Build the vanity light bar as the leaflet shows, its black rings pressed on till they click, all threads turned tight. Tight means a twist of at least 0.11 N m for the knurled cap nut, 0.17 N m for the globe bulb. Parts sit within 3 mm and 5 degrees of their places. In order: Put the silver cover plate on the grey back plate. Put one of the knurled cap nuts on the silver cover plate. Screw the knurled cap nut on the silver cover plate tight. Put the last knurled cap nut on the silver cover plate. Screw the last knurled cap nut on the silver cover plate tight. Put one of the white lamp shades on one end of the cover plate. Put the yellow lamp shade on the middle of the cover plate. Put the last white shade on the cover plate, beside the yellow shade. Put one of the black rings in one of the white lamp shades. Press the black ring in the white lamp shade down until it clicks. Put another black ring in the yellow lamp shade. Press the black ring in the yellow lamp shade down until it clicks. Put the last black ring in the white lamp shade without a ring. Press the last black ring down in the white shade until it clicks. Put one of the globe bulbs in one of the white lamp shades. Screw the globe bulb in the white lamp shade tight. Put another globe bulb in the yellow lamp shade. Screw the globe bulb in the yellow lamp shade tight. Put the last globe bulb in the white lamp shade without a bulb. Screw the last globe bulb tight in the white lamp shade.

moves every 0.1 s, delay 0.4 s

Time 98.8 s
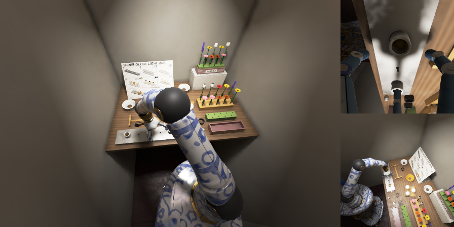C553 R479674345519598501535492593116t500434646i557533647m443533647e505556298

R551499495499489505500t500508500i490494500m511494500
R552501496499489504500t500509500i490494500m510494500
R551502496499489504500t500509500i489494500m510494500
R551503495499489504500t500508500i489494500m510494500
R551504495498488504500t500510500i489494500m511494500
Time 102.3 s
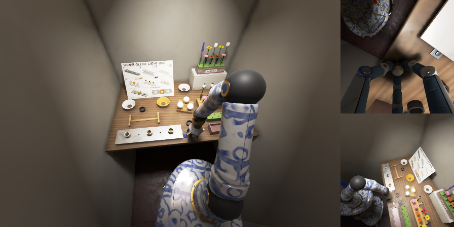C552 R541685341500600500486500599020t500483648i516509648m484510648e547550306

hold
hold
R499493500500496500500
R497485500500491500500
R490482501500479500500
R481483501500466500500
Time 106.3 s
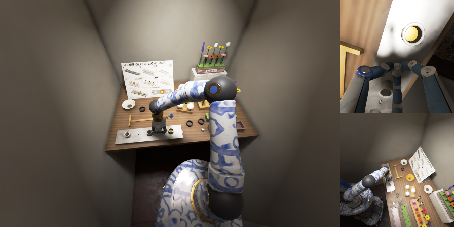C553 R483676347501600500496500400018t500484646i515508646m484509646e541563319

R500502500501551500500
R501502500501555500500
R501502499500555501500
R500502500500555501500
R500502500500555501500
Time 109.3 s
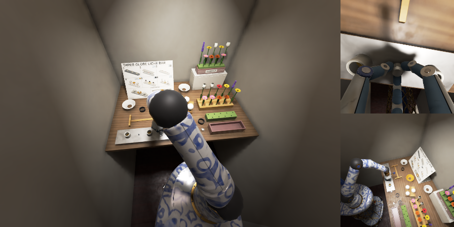C553 R483680347500600500597500476018t500483647i515508646m485509646e501556295

R500500499500503499500t500499500i501500500m499500500
R500501499500487499500t500498500i501501500m498501500
R500501499500466500500t500498499i501501499
R500501500500450500500t500498499i501502499m498501499
R500501500500442499500t500495500i504503500m496502500
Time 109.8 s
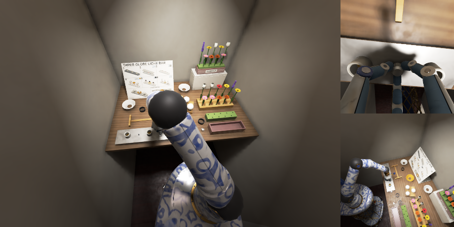C553 R483679347500600500594500466020t500482647i516508647m484510647e500556294

R500501500499440499500
R500501500499440500500
R501501501499440500500t500499500
R501500500500440500500
R500500500500440499500
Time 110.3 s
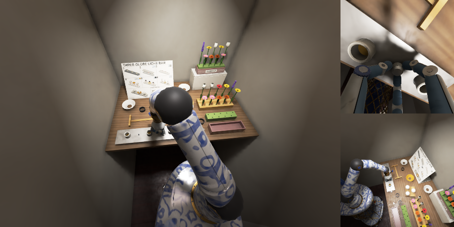C553 R483679346501600501592499539028t500478647i519511647m481511646e506555298

R500501500499440499500
R500501500499440499500
R500501500499441500500
R500501500499441500500
R500501500499440499500
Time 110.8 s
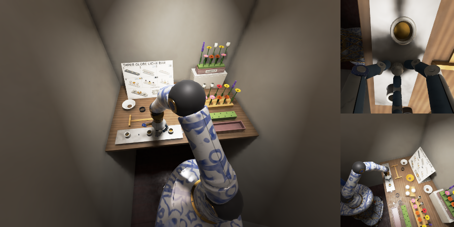C552 R483679347501600501509499600032t500476647i521512647m479512647e514555303

R500501500500440499500
R500501500500440500500
R500501500499440500500
R501501500499441499500
R500501500499441499500
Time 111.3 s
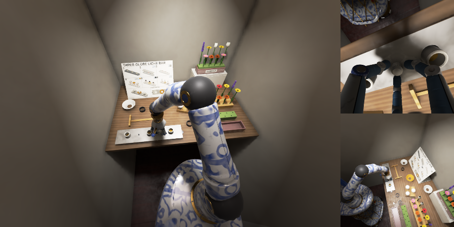C553 R483679346501600500416501555032t500476647i521512647m479512647e523556309

R500501500500440500500
R500501500500440500500
R500501499500440499500
R500501499499444499500t500503500i497498500m502499500
R500501500499459499500t500506500i495497500m504498500
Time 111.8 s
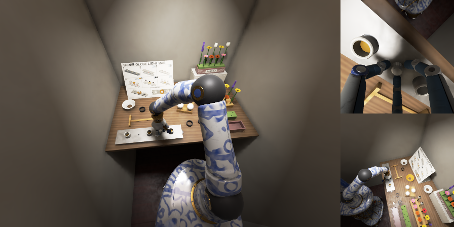C553 R483679347501600500407501463032t500476647i521512647m479512647e530558313

R501501500500477500500m504498500
R500501500500495500500t500506500i495497500m504498500
R500501500500511500500t500501500i495497500m504497500
R500501500500532500500i497498500m504497500
R500501499501549501500t500503499i497499499m501499500
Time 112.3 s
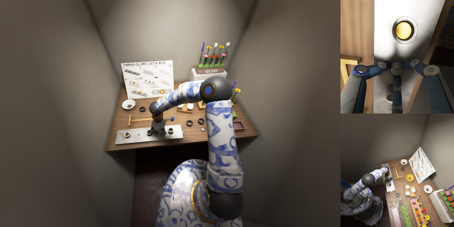C553 R483679346501600500482500402026t500480647i518511647m481511647e538563318

R500501500501558501500t500508497i492496496m507496496
R500501500500560501500t500513495i485493492m513493493
R499501500500560501500t500515493i482491490m517490490
R499501500501560500500i482492490
R499501500501560500500m515489490
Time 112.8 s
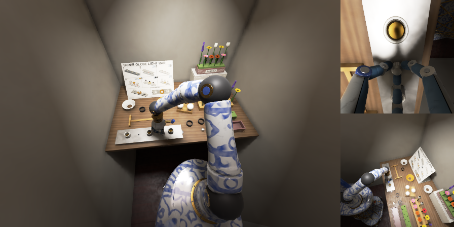C552 R483679346500600500440501420021t500481647i516508648m484509647e533560315

R500501500501560501500
R500501500500560501500
R500501500500560501500
R500501501501560500500
R500501501501560500500
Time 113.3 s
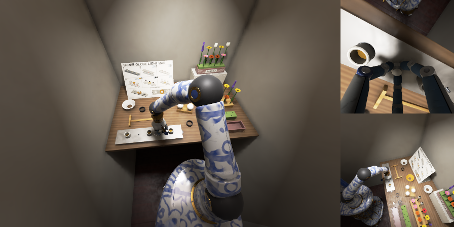C552 R483679346501600500401501516018t500483647i515507647m485509646e524556310

R500501500501560501500
R500501500501560501500
R500501500500560501500i482494491m515489491
R500501500500559500500
R501501500501559500500
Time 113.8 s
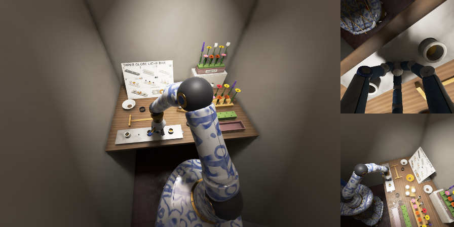C552 R483679346501600500467500594018t500483647i515507647m485509646e516555304

R501501500501560500500
R501501500501560501500e487501491
R501501500500560500500
R501501499500560500500
R500501499500557500500t500510495i486495493m512491493
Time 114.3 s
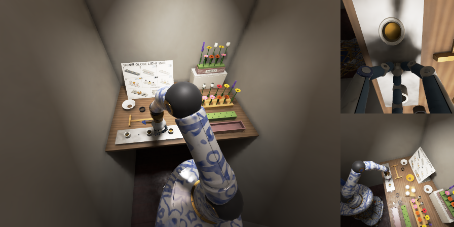C553 R483679347500600500567500574018t500483646i514508647m485509646e507555299

R500501499501543500500t500503499i495498498m504497498
R500501499501526500500t500499500i501500500m499500500
R500501499500505500500t500499500i501501500m499500500
R500502499500487500500t500498500i501501500m498500500
R500502499500466499500t500498500i501501500m498501500
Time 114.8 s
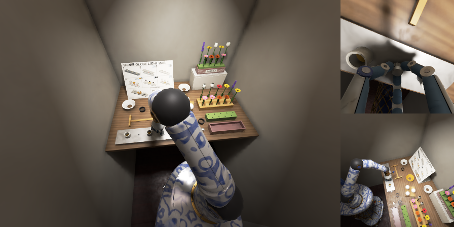C553 R483679347500600500598500479018t500483646i514508647m484509646e500556294

R500501499500449499500t500494500i505503500m495503500
R500500500499441499500i506503499m496502500
R500500501499440500500i504503499
R501501501499440500500i502501500
R501501500500440500500
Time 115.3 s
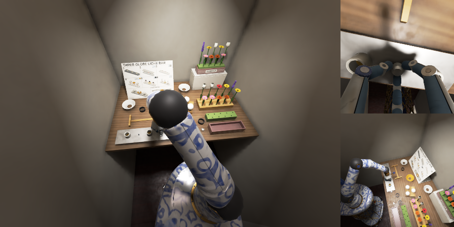C552 R483680346501600501600499498024t500480647i517510647m482510647e503556296

R500501500500441499500i499500500
R500501500499441499500
R500501500499440499500
R500501500499440500500
R500500500499440500500
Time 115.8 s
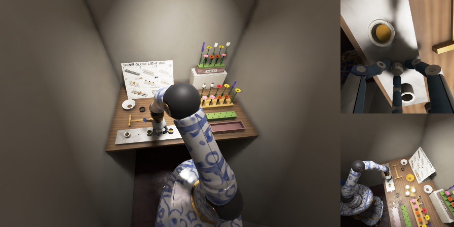C553 R483679346500600501549499587034t500475647i522513647m479512647e511555301

R500501500499441500500
R501501500500441499500
R501501500500440499500
R500501500499440499500
R500501500499440500500
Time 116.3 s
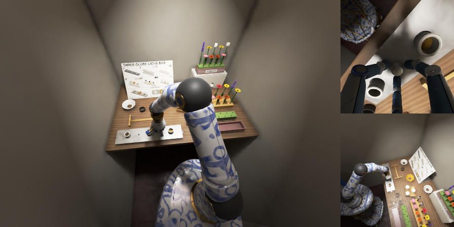C553 R483679347500600500447500585033t500475647i521513647m479512647e520555307

R500501500499441500500
R500501499500440499500
R500501500500440499500
R500501500499440499500
R500501500499441500500
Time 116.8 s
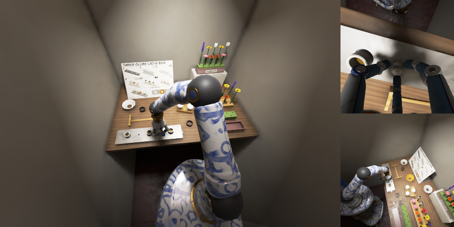C553 R483679347500600500400500494033t500475647i521513647m479512647e528558312

R500501500499444500500t500504500i498498500m503499500
R500501500500458500500t500506500i496497500m505498500
R500501500500475500500t500506500i496497500e509506505
R500501499500490500500t500506500i496497500m505497500
R500501500500497500500i496498500m505497500
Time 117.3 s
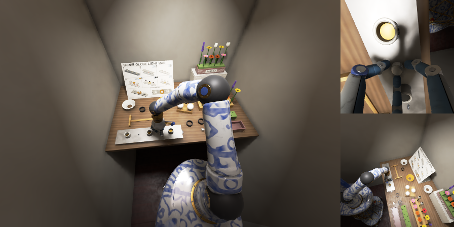C553 R483679347500600500457500410033t500475647i521513647m479512647e537562318

Rt500500499i495498500m505497500
Rt500504498i497498498m504498498
R500501499500502500500t500510496i491495495m509495495
R501501500500507500500t500515494i485491491m515492491
R501501500500515500500t500515493i483491490m516491490
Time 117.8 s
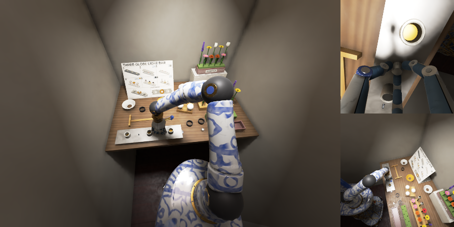C553 R483678347500600500489500401021t500482648i517510647m484509647e539564319

R501501500500533500500
R501500499500550500500
R501500499500559501500
R501500499501560501500
R500500499501560500500i485490491
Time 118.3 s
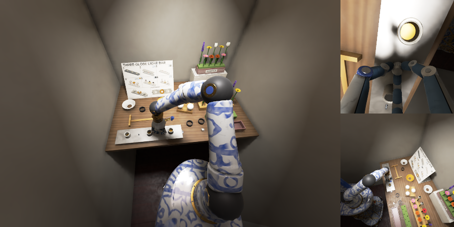C553 R483679347500600500474500404018t500483647i515509646m486508646e537562318

R500500499500560500500
R500501499500560501500
R500500499500560501500
R500500499500560501500
R499501500500560500500
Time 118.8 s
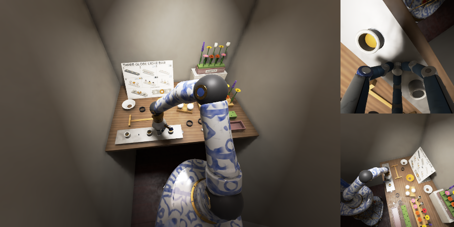C553 R483679347500600500403501474018t500484646i515509646m485508646e529558312

R499500500501560500500
R499500500501560501500
R499501500501560501500
R499501500500560501500
R499501500500560501500
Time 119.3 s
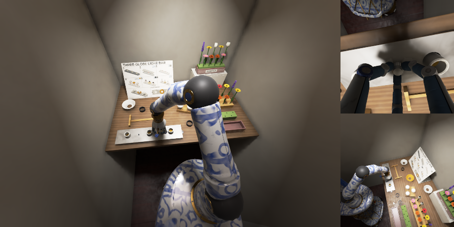C553 R483679346500600500424500565018t500484646i515509646m486509646e521556308

R499501501501560500500
R499501501501559500500
R499501501501559500500
R500501501501560501500
R500501501501560501500
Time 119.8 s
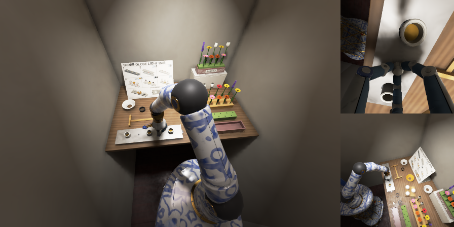C553 R483679346500600500532500595018t500484646i515509646m486508646e511555301

R500501501501560500500
R500501500500557500500t500510496i488492494m512494494
R500501500500544500500t500503499i496497498m504498498
R501501500500527500500t500499500i500500499m499500500
R500501500501505500500t500499500i501501500
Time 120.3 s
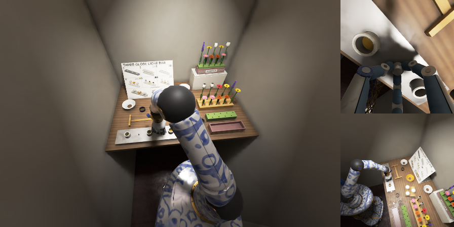C552 R483679346500600500596500528018t500484646i515509646m485509646e505555297

R501502500500486500500t500498500i501501500m498500500
R501501500500465499500t500498500i501501500m498501500
R501501501500450499500t500494500i504502500m495503500
R500501500500442500500i503502500m495503500
R500501500499440500500i503501500m497502500
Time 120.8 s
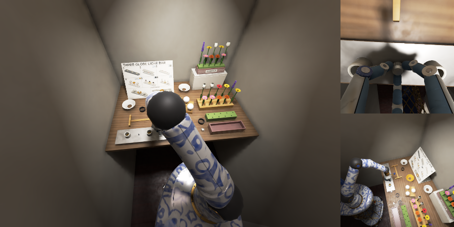C552 R483679346500600500594500466021t500482647i517510646m484510646e500557294

R500501500500440499500
R500501500500440499500
R500500500499440500500
R501500500499440500500
R501501500499441500500
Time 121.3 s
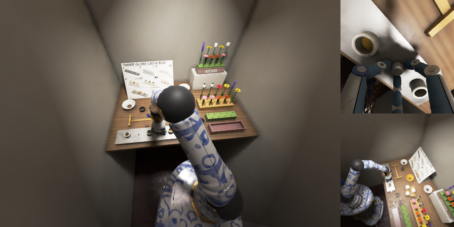C553 R483679346500600500582500557032t500476647i521512647m479512646e507555299

R500501500500441500500
R500501500500440499500
R500501500500440499500
R500501500499440499500
R501501500499441500500e521504513
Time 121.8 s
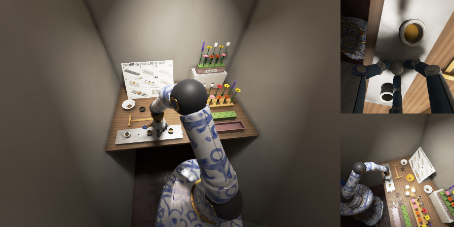C552 R483679346500600500489500599033t500476647i521512647m479512646e516555304

R501501500499441500500
R500501500500440499500
R499501500500440499500
R500501499499440499500
R501501500499441500500
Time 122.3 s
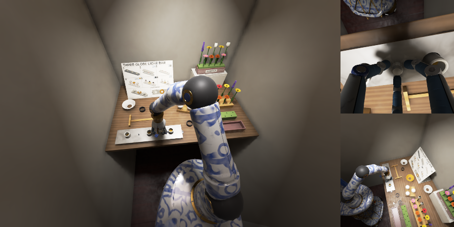C553 R483679347500600500412500547033t500476647i521512647m479512646e523556309

R500501500499441500500
R500501500500440500500
R500501500500443499500t500504500i498499500m502499500
R500501500500458499500t500506499i496498500m504498500
R500501500500477500500i496498500
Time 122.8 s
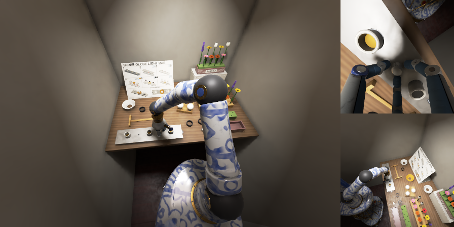C553 R483679347500600500423500436033t500476647i521512647m479512646e534560316

R500501500500496500500t500505500i496498500m504498500
R500501499500511500500t500504500i496498500m504498500
R500501499500532500500t500502500i496498500m504497500
R501501500500549501500i499500499m501499499
R500501500501558501500t500506497i493496496m506496496
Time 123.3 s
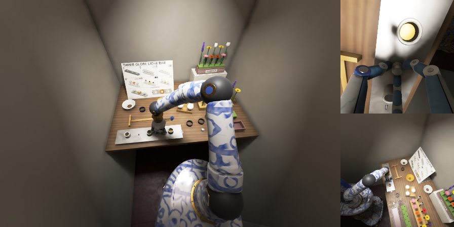C553 R483679347500600500485500401024t500481646i518510647m482511646e539563319

R500502500500560501500t500511495i487493493m512492493
R500501500500560500500t500514493i484491491m516490491
R500500500500560500500
R500500500501560500500
R500500500501560501500
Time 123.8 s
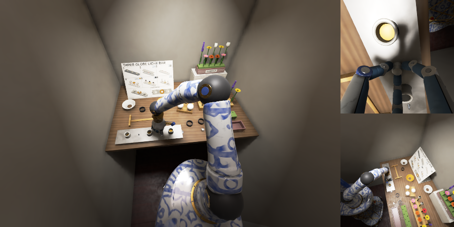C553 R483679347500600500423500436020t500483647i516509646m484510646e532559314

R500500500501560501500
R499501500500560501500
R499501500500560501500
R499500500500560500500
R500501500501560500500
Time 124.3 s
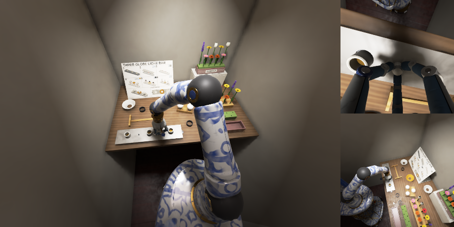C553 R483679347500600500404500527018t500484646i515508646m485509646e525556310

R500501500501559500500
R500501500501559501500
R499501500500560501500
R500501500500560501500
R500501500500560500500
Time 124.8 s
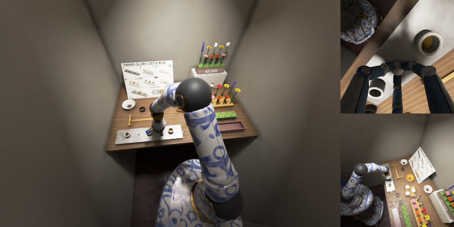C553 R483679346500600500489500599018t500484646i515508646m485509646e514555303

R500501500501560500500
R500501500501560500500
R500501500501559500500
R500501500500557500500t500509496i488493494m511493495e487503492
R500501500500544500500t500503498i496498498m504498498
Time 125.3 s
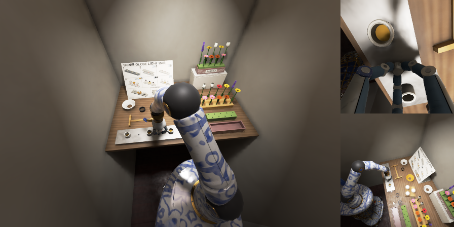C553 R483680346500600499576501565018t500484646i515509646m485509646e508555299

R500501500500528500500t500499500i500501500m499500500
R500501500501513500500t500499500i501501500m499500500
Rt500498500i501501500m498501500
R501501500500500500500t500498500i501501500m498501500
Rt500496500i503502500m496502500
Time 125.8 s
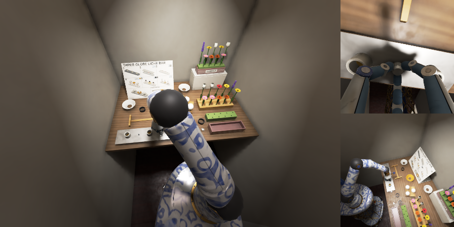C553 R483680346500600500595500468020t500483646i516509646m485510646e500557294

Rm498501500
Rt500497500m498501500
R500501500500499500500t500498500
R501501500500492500500t500498500i501501500m499500500
R501500501499481500500m499500500
